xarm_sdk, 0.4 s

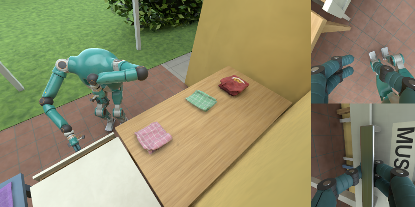R 689 2 659, 66 60 -45, 33 30 89, 0, tips 0 -3 142, 12 4 142, -12 3 142. L 398 145 929, 1 0 -100, -33 -94 0, 32, tips 0 25 145, 12 -24 146, -12 -24 146. Base. Camera 1075 551 1763, -65 -2 -76, -5 100 2
right.set_servo_cartesian([689.2, 1.9, 659.0, 116.6, 0.2, 132.2])
right.set_gripper_position(0)
right.move_thumb(0.0, -3.2, 142.1)
right.move_index(11.5, 3.6, 142.1)
right.move_middle(-11.5, 2.7, 142.1)
left.set_servo_cartesian([398.0, 145.1, 929.3, -179.8, -0.3, -19.5])
left.set_gripper_position(218)
left.move_thumb(0.0, 25.5, 145.1)
left.move_index(11.5, -23.8, 146.1)
left.move_middle(-11.5, -24.2, 146.4)
base.move(0.0, 0.0, 0.0)

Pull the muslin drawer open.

right.set_servo_cartesian([680.4, -5.3, 666.0, 115.9, 0.3, 132.2])
right.move_thumb(0.0, 20.3, 126.2)
right.move_index(11.5, -9.8, 135.4)
right.move_middle(-11.5, -10.2, 135.1)
left.set_servo_cartesian([397.1, 144.9, 929.7, -179.8, -0.3, -19.5])
left.move_thumb(0.0, 25.3, 145.0)
left.move_index(11.5, -23.9, 146.1)
left.move_middle(-11.5, -24.0, 146.5)
base.move(-0.2, -0.1, 0.0)
